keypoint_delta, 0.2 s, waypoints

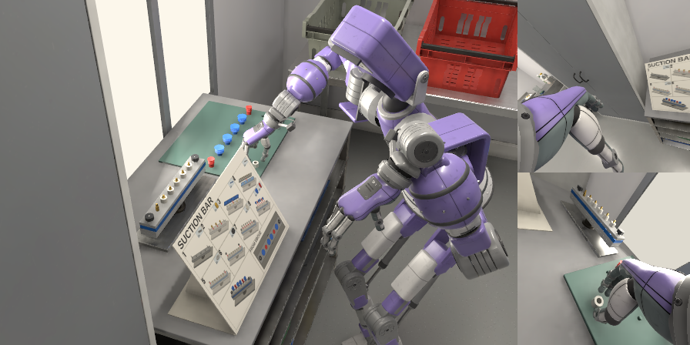R -14 1216 1620, 0 100 0, -98 0 -19, 31, tips 15 24 124, 23 69 126, 6 70 125, -10 40 66. L 180 812 841, 0 100 0, 93 0 37, 96, tips 15 12 123, 21 -106 124, 4 -106 125, -13 -107 122. Base. Camera 2033, 0 62 79, 100 0 0

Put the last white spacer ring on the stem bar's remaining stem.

R500512500491500498509500502t500504500i500493500m500496500r499500500 L500500500500500500500500500 B500500500
